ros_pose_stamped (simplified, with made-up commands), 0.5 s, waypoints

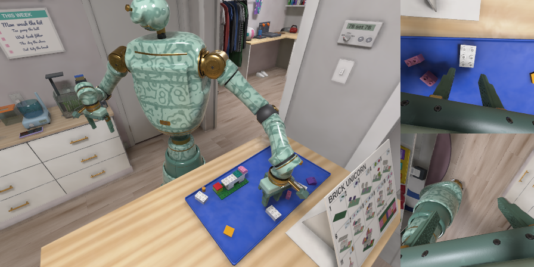R 241 -336 148, -3 0 -100, 0 -100 0, 110. L 368 532 69, 0 -1 -100, 67 -74 1, 45. Base. Camera 826 426 686, -76 -27 -60, -32 95 -3
right_pose: {position: {x: 0.2413, y: -0.3357, z: 0.1476}, orientation: {x: -1.000, y: 0.001, z: 0.014, w: 0.000}}
right_gripper: {position: 0.1100}
left_pose: {position: {x: 0.3683, y: 0.5321, z: 0.0694}, orientation: {x: 0.933, y: 0.359, z: 0.001, w: 0.003}}
left_gripper: {position: 0.0447}
base: {forward: 0.0000, left: 0.0000, turn_left: 0.000}

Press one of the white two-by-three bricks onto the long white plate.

right_pose: {position: {x: 0.2413, y: -0.3358, z: 0.1477}, orientation: {x: -1.000, y: 0.001, z: 0.015, w: 0.000}}
left_pose: {position: {x: 0.3832, y: 0.5538, z: 0.0508}, orientation: {x: 0.907, y: 0.422, z: 0.005, w: 0.000}}
base: {forward: -0.0002, left: -0.0001, turn_left: 0.000}
